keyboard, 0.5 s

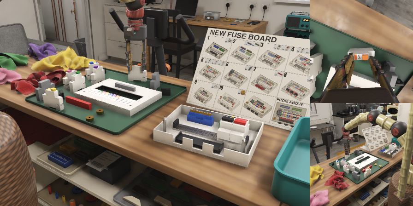R -83 402 1269, 0 100 -1, 99 0 -16, 44. Base. Camera 480, 0 42 91, 100 0 0

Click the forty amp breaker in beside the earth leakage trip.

> d28 r83 s52 e12 x13
